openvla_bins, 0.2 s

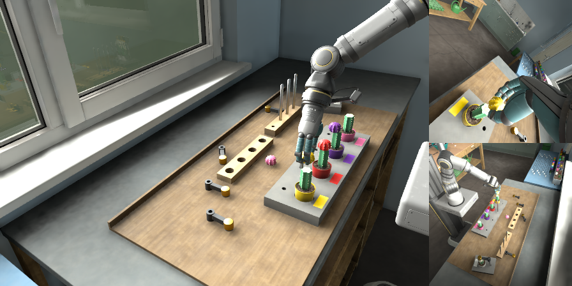R 218 30 815, 6 86 51, -58 44 -68, 26, tips 12 20 104, 20 59 105, 5 59 105. Base. Camera 615, -5 -86 -52

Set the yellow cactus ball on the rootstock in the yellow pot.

128 128 128 128 128 128 35 128 128 128 128 128 128 128 128 128 128 128 128
